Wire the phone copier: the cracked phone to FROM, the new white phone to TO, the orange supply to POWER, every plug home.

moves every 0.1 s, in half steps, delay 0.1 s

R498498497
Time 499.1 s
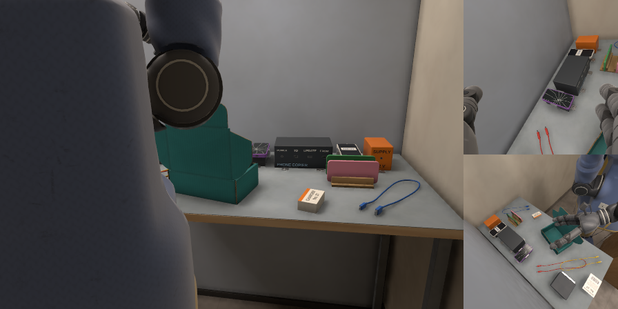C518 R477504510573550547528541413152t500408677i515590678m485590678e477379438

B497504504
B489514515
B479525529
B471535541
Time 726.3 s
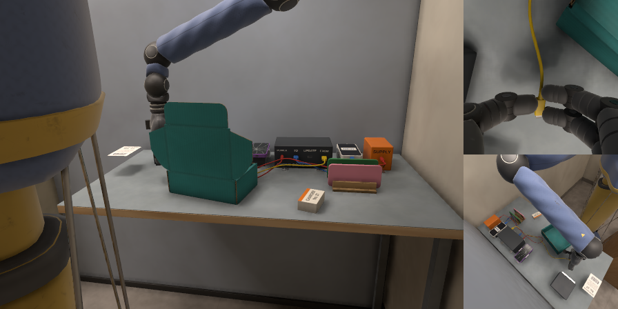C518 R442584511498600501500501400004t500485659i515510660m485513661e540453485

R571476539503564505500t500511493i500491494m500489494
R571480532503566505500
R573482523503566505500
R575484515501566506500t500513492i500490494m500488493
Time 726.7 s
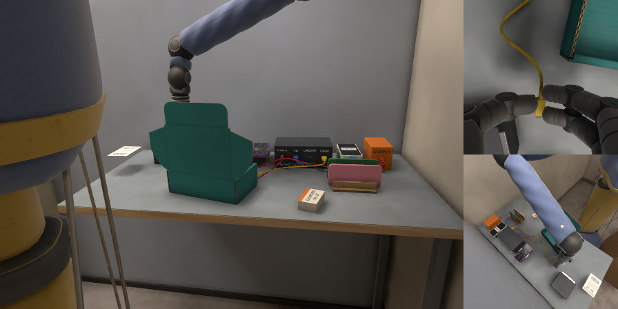C518 R458579519495600504453501412004t500485659i515510660m485513661e553449473

R577486507501566509500
R581490495501566509500
R584494484501564509500t500514491i500489493
R587498477501564509500m500487492
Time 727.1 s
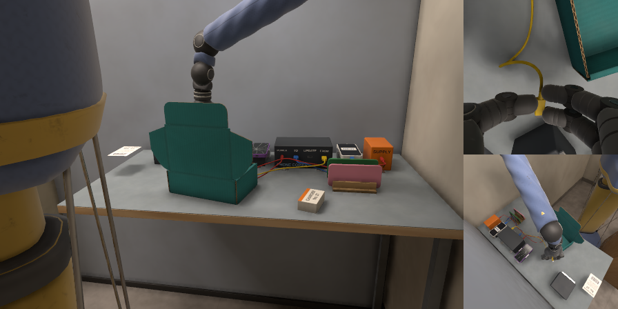C518 R475577520492599508416497446004t500485659i515510660m485513661e566446457

R588498475500564512500
R588500472498564513500t500515490i500488492m500486492
R588504472498556513500
R587512473499548510500
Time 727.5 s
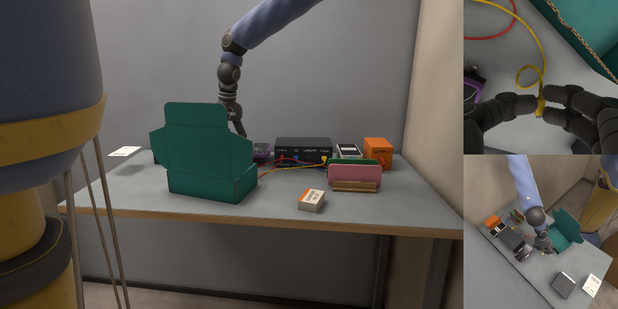C518 R495578515488599512401489490004t500485659i515510660m485513661e577441438

R577518476500534507500
R565522477499522505500
R551520480499514503500
R537516484501510502500
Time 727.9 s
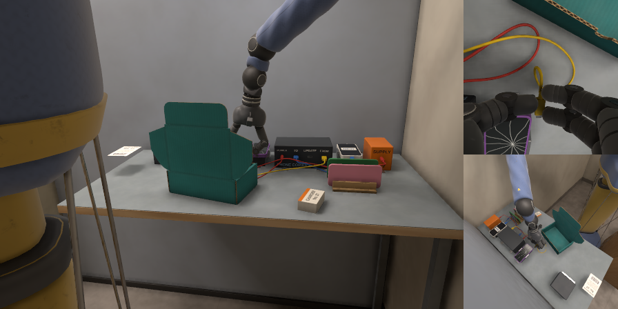C518 R511582511485598514402483514004t500485659i515510660m485513661e581438427

R526510489501506502500
R518506491500504500500
hold
R502498496
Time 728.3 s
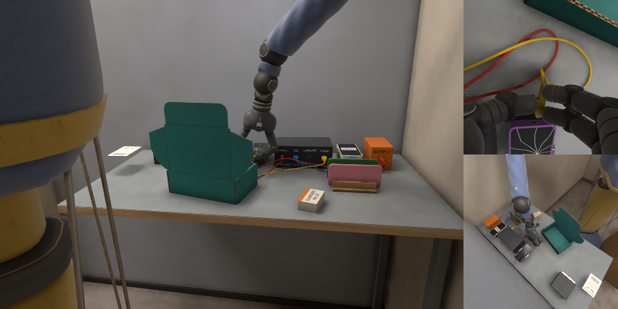C518 R517585509485598514403483518004t500485659i515510660m485513661e582437425

hold
hold
R499498503
R501498506
